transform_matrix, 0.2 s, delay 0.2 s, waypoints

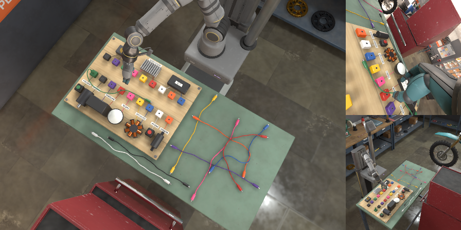R 478 -220 150, 6 -19 -98, 95 30 0, 17, tips 13 19 104, 13 60 106, 5 37 62. Base. Camera 728 174 1159, -20 -12 -97, -53 85 0
matrix: -0.298 0.953 0.055 0.478 0.934 0.303 -0.189 -0.220 -0.197 -0.005 -0.980 0.150; gripper: 0.017; thumb: 0.013 0.019 0.104; index: 0.013 0.060 0.106; middle: 0.005 0.037 0.062
base: 0.000 0.000 0.000

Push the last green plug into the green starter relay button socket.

matrix: -0.066 0.998 -0.007 0.484 0.996 0.066 0.065 -0.150 0.065 -0.002 -0.998 0.139; thumb: 0.013 0.018 0.105; index: 0.012 0.061 0.105; middle: 0.005 0.036 0.062
